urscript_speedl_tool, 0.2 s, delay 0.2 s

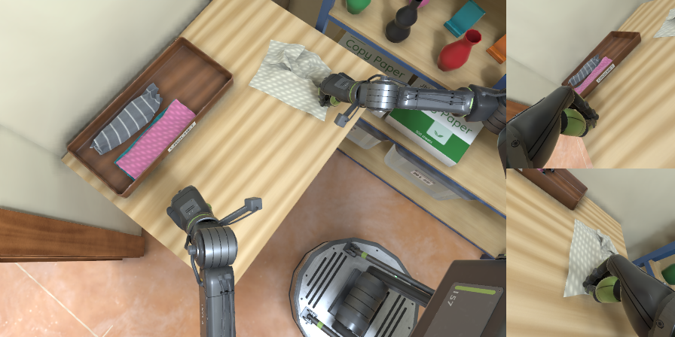R 218 917 436, -2 100 2, -65 -3 76, 0, tips 14 46 123, 22 51 126, 4 49 125, -13 47 122, -27 49 109. L -117 792 113, -2 100 2, 62 3 -78, 0, tips 12 -41 124, 22 -48 125, 4 -51 125, -12 -51 122, -28 -53 109. Base. Camera 933, 1 97 25, 100 -1 0

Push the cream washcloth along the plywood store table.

speedl(in_tool([0.010, 0.007, -0.051, -0.01, -0.01, -0.06]), a=5) # right
rq_move(255) # right
set_thumb([0.000, 0.000, 0.000]) # right
set_index([0.000, 0.000, 0.000]) # right
set_middle([0.000, 0.000, 0.000]) # right
set_ring([0.000, 0.000, 0.000]) # right
set_little([0.000, 0.000, 0.000]) # right
speedl(in_tool([0.000, 0.000, 0.000, 0.00, 0.00, 0.00]), a=5) # left
rq_move(255) # left
set_thumb([0.000, 0.000, 0.000]) # left
set_index([0.000, 0.000, 0.000]) # left
set_middle([0.000, 0.000, 0.000]) # left
set_ring([0.000, 0.000, 0.000]) # left
set_little([0.000, 0.000, 0.000]) # left
set_base([0.000, 0.000, 0.00])
